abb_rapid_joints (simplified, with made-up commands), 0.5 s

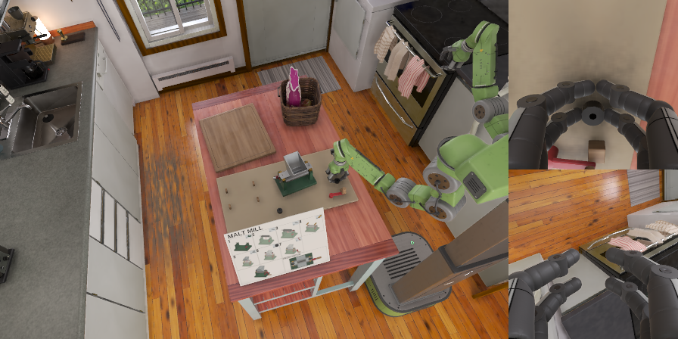R joints 5 32 52 55 119 149 129, 677 -247 371, 43 -4 -90, 87 -24 43, 27, tips 18 -21 146, 18 21 147, -18 21 146, -18 -22 147. L joints 28 -21 63 59 44 -126 104, 423 381 31, 0 0 -100, -3 -100 0, 0, tips 18 10 143, 18 -6 142, -18 -19 146, -18 19 146. Torso joints 832. Base. Camera -295 870 1439, 54 -6 -84, -26 -96 -10
T_ROB_R: MoveAbsJ [4.8,31.7,52.2,55.2,119.2,148.9,128.5], v10, fine, tool0;
T_ROB_R: g_MoveTo 26.6;
T_ROB_R: Set_thumb [18.1,-21.4,146.5];
T_ROB_R: Set_index [18.4,21.2,146.5];
T_ROB_R: Set_middle [-18.4,21.0,146.3];
T_ROB_R: Set_ring [-18.4,-21.8,146.9];
T_ROB_L: MoveAbsJ [28.2,-21.1,63.4,58.7,44.2,-125.5,104.4], v10, fine, tool0;
T_ROB_L: g_MoveTo 0.4;
T_ROB_L: Set_thumb [18.4,10.1,143.5];
T_ROB_L: Set_index [18.4,-6.2,141.7];
T_ROB_L: Set_middle [-18.4,-18.7,146.2];
T_ROB_L: Set_ring [-18.4,18.8,146.2];
Set_torso [831.5];
Set_base [0.0,0.0,0.0];

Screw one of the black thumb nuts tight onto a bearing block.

T_ROB_R: MoveAbsJ [4.8,31.7,52.1,55.2,119.2,148.9,128.5], v10, fine, tool0;
T_ROB_L: MoveAbsJ [28.2,-22.1,66.9,58.8,47.0,-129.9,107.2], v50, fine, tool0;
T_ROB_L: g_MoveTo 21.2;
T_ROB_L: Set_thumb [18.4,18.3,146.4];
T_ROB_L: Set_index [18.4,-17.8,147.2];
T_ROB_L: Set_middle [-18.4,-18.2,146.8];
T_ROB_L: Set_ring [-18.4,17.9,147.5];
Set_base [0.1,0.0,0.0];
